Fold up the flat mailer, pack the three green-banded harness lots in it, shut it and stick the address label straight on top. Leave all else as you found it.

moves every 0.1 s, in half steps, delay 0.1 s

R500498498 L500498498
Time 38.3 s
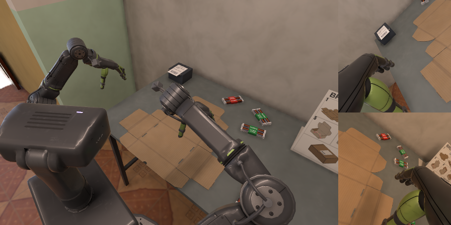C545 R524628364500600500574500567096t515488623i521606624m504606625r487607622l472604602e551596287 L436635440501600500426501433096t515512623i521394624m504394625r487393622l472396602e368638401

R500496498 L500494498
R500486498e500488502 L502484498e500488500
R502474498e500474502 L502472498e500476500
R502462498e500462502 L500462498e502468500
R502454498e498456502 L500454498e500458500
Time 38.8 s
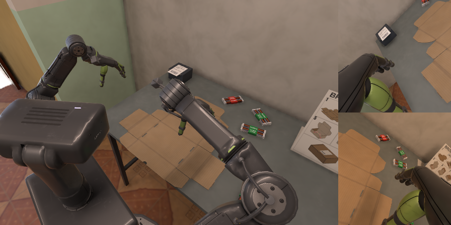C545 R524623364500600500574500567096t515488623i521606624m504606625r487607622l472604602e551591287 L436630440501600500426501433096t515512623i521394624m504394625r487393622l472396602e368633401

R500444498e496452502 L502444498e498446498
R500446496e496454502 L502446498e498446498
R500454496e498456502 L500452498e500456500
R500458498e500456502 L500456498e500462500
R500458498e500456502 L500456498e500462500
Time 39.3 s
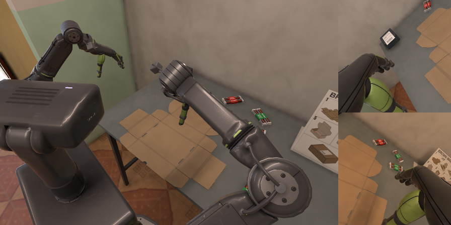C545 R524610364500600500574500567096t515488623i521606624m504606625r487607622l472604602e551579287 L436616440501600500426501433096t515512623i521394624m504394625r487393622l472396602e367619401

R500456498e500456502 L500456496e500462500
R502454498e498456502 L500452496e500458500
R502452498e498456502 L500452498e500456500
R500456496e498458502 L500454498e500460500
R498460496e500460502 L500458498e500462500
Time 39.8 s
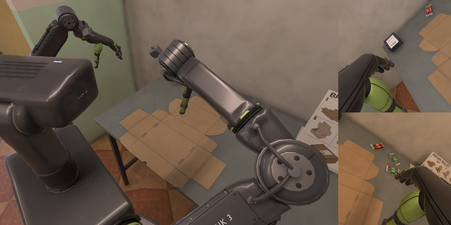C545 R524599364500600500574500567096t515488623i521606624m504606625r487607622l472604602e551570287 L436606440501600500426501433096t515512623i521394624m504394625r487393622l472396602e367610401

R500458498e500458502 L500456498e500462500
R500456498e500456502 L500456496e502462500
R500454496e498454502 L500452496e502460500
R500458496e500458502 L500456496e502462502
R500468496e502462502 L500468496e504474502
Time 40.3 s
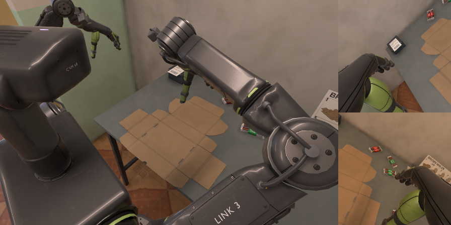C545 R524587364500600500574500567096t515488623i521606624m504606625r487607622l472604602e551556287 L436593440501600500426501433096t515512623i521394624m504394625r487393622l472396602e367597401

R500480498e502474502 L500480498e502488502
hold
L500496496
hold
hold
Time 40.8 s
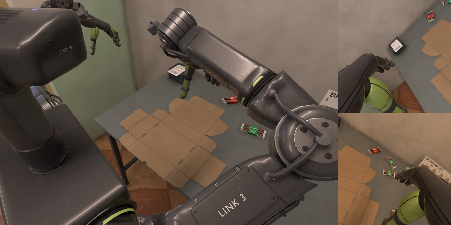C545 R524585364500600500574500567096t515488623i521606624m504606625r487607622l472604602e551553287 L436591440501600500426500433096t515512623i521394624m504394625r487393622l472396602e368595402

hold
R500496496 B498501501
B490506508
B477513518
B464519527
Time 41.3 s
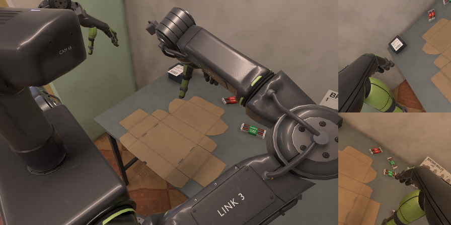C545 R520586365499600500573500569096t515488623i521606624m504606625r487607622l472604602e546553288 L429591439500600500428500431096t515512623i521394624m504394625r487393622l472396602e360595398

B455523533
B452524535
B457522532
B467517524
B481510514
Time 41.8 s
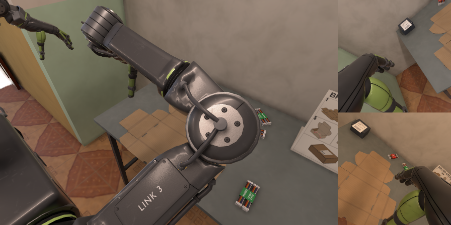C545 R484584365501600500565499576096t515488623i521606624m504606625r487607622l472604602e525552292 L386591428502600501436501424096t515512623i521394624m504394625r487393622l472396602e329595384

hold
hold
hold
hold
hold
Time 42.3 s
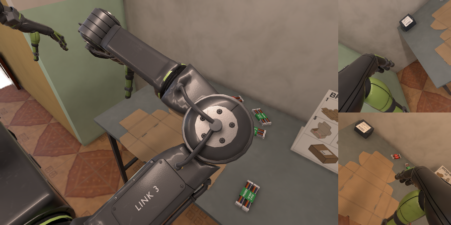C545 R484585366500600500564500577096t515488623i521606624m504606625r487607622l472604602e520553293 L385591428500600500437500423096t515512623i521394624m504394625r487393622l472396602e322595379

hold
hold
hold
hold
hold
